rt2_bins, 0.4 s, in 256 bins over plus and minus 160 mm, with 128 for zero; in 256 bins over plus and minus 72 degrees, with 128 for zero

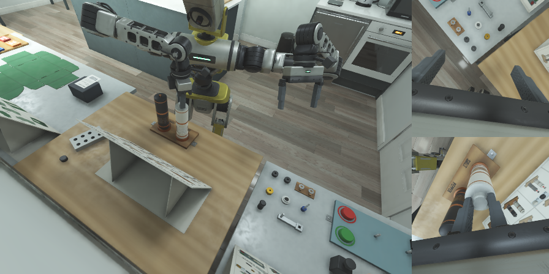R 327 -31 213, 1 0 -100, 86 51 1, 25. L 337 373 304, 45 16 -88, 34 -94 0, 110. Base. Camera 901 140 704, -65 -7 -75, -19 98 7

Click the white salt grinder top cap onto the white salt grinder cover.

0 128 128 131 128 128 128 216 128 128 128 128 128 128 0 128 128 128
